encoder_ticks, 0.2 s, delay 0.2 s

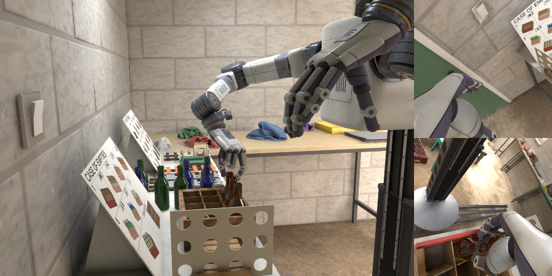R joints 77 50 -99 112 109 -62 -85, 385 -133 157, 12 4 -99, -70 71 -5, 31, tips 15 24 124, 24 70 126, 7 69 125, -10 41 62, -21 40 56. L joints 110 112 -85 134 -93 78 -157, 349 430 390, 0 0 -100, -100 0 0, 96, tips 15 12 123, 21 -106 124, 4 -106 125, -13 -107 122, -28 -104 102. Torso joints 795. Base. Camera 580 895 467, -12 -97 -19, -99 13 -2
2923,2622,924,3326,3285,1339,1081,31,15,24,124,24,70,126,7,69,125,-10,41,62,-21,40,56,3298,3322,1084,3575,991,2935,260,96,15,12,123,21,-106,124,4,-106,125,-13,-107,122,-28,-104,102,795,0,0,2048

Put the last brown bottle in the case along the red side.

2984,2653,982,3334,3348,1266,1113,31,16,23,124,24,70,126,7,69,126,-10,41,65,-22,40,58,3298,3322,1085,3575,991,2935,261,96,15,12,123,21,-106,124,4,-106,125,-13,-107,122,-28,-104,102,795,0,0,2048
